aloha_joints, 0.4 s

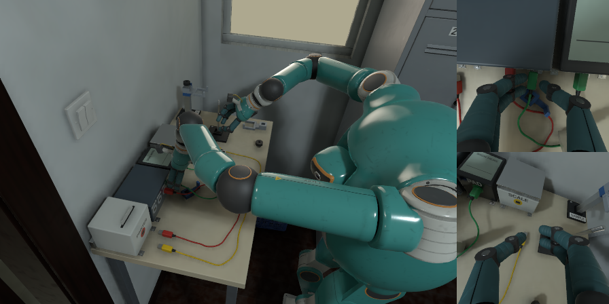R joints 55 69 -47 130 40 -82 140, 496 -243 129, 68 -4 -73, 25 -93 29, 20, tips 0 -19 145, 12 18 146, -12 18 147. L joints 92 20 -79 60 -103 78 -28, 583 -1 49, 22 5 -97, 4 -100 -4, 19, tips 0 19 145, 12 -17 146, -12 -18 147. Torso joints 484. Base. Camera 300 606 745, 15 -74 -65, -97 -23 4
[1.609, 0.355, -1.375, 1.039, -1.802, 1.366, -0.492, 0.15, 0.000, 0.019, 0.145, 0.012, -0.017, 0.146, -0.012, -0.018, 0.147, 0.964, 1.201, -0.825, 2.268, 0.695, -1.438, 2.435, 0.16, 0.000, -0.019, 0.145, 0.012, 0.018, 0.146, -0.012, 0.018, 0.147, 0.484, 0.000, 0.000, 0.000]

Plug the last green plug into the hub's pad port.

[1.608, 0.355, -1.376, 1.039, -1.803, 1.366, -0.484, 0.07, 0.000, 0.012, 0.145, 0.012, -0.014, 0.147, -0.012, -0.011, 0.147, 0.964, 1.201, -0.825, 2.269, 0.696, -1.438, 2.435, 0.16, 0.000, -0.020, 0.146, 0.012, 0.018, 0.146, -0.012, 0.018, 0.146, 0.484, 0.000, 0.000, 0.000]
